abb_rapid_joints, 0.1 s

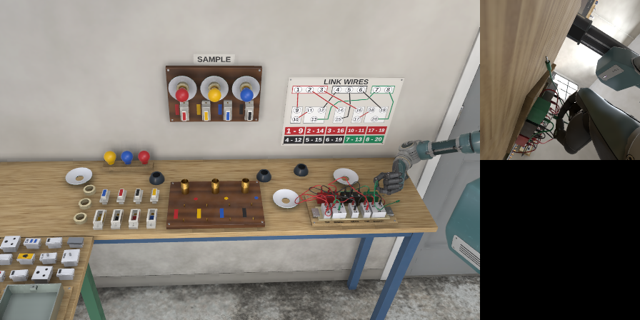R joints 66 50 -103 73 -9 80 -26, 474 -102 925, 29 94 -18, -95 30 4, 0, tips 17 38 107, 19 53 109, 7 46 62, -10 44 55, -23 43 50. Torso joints 753. Base. Camera -211 902 1916, 66 -42 -63, -51 -86 3
MoveAbsJ [66.3,49.8,-103.4,72.8,-8.8,80.5,-25.5], vmax, fine, tool0;
g_MoveTo 0.0;
Set_thumb [16.5,38.5,107.1];
Set_index [18.8,52.6,109.3];
Set_middle [6.7,45.8,61.6];
Set_ring [-10.3,44.0,55.4];
Set_little [-22.5,42.6,49.9];
Set_torso [753.1];
Set_base [0.0,0.0,0.0];

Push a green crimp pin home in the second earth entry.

MoveAbsJ [66.2,49.7,-103.4,72.6,-8.8,80.6,-25.7], vmax, fine, tool0;
Set_thumb [19.5,53.9,98.1];
Set_index [22.8,37.6,98.2];
Set_middle [6.7,45.8,61.8];
Set_ring [-10.4,44.0,55.4];
Set_little [-22.1,42.6,49.9];
